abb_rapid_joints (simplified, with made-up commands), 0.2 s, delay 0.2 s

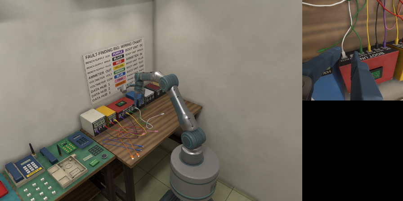R joints 15 36 73 13 69 8, 673 -119 121, 9 19 -98, 46 86 21, 32. Torso joints 23. Base. Camera -455 1008 1087, 56 -66 -51, -77 -64 -1
MoveAbsJ [15.1,36.2,73.3,13.0,68.6,8.2], v10, fine, tool0;
g_MoveTo 32.3;
Set_torso [23.4];
Set_base [0.0,0.0,0.0];

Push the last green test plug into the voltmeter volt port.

MoveAbsJ [23.2,33.0,83.2,20.0,51.7,30.4], v300, fine, tool0;
